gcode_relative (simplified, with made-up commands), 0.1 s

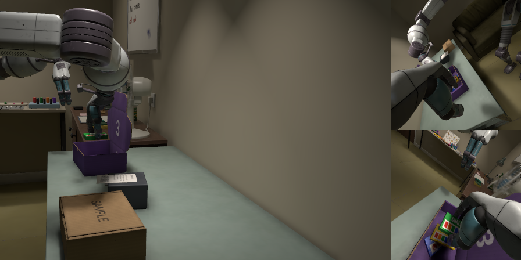R 670 -81 136, 1 1 -100, 25 97 1, 50, tips 22 21 153, 30 92 155, 6 92 155. L 656 179 239, 13 -4 -99, 31 95 0, 50, tips 21 -23 153, 29 -93 155, 6 -93 154. Base. Camera 10 -1364 416, 67 72 -18, 74 -67 4

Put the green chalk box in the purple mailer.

T1 G91 G1 X1.1 Y-0.3 Z-8.2 A0.0 B0.0 C0.0 S35.4
T2 G91 G1 X0.0 Y0.0 Z0.0 A0.0 B0.0 C0.0 S50.1
